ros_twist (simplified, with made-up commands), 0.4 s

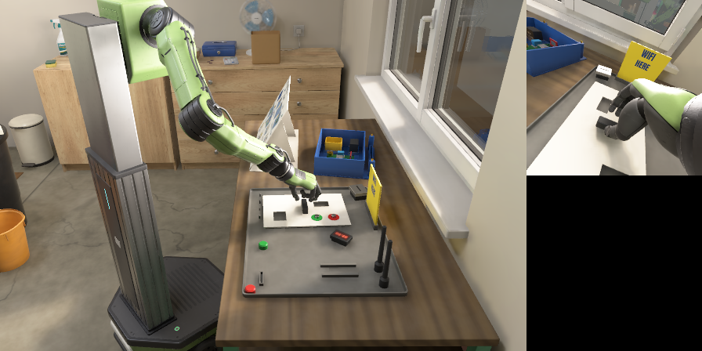R 317 -478 64, 20 17 -97, 77 -64 5, 29, tips 15 25 125, 24 69 126, 6 68 126, -10 40 66. Base. Camera -534 -1322 825, 55 68 -49, 77 -64 -2

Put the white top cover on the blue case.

twist: {linear: {x: 0.002, y: -0.004, z: -0.061}, angular: {x: -0.03, y: -0.03, z: 0.00}}
gripper: {position: 0.019}
thumb: {thumb_x: 0.000, thumb_y: 0.014, thumb_z: 0.000}
index: {index_x: 0.000, index_y: -0.015, index_z: 0.000}
middle: {middle_x: 0.000, middle_y: -0.013, middle_z: 0.000}
ring: {ring_x: 0.000, ring_y: 0.000, ring_z: 0.000}
cmd_vel: {linear: {x: 0.000, y: 0.000}, angular: {z: 0.000}}
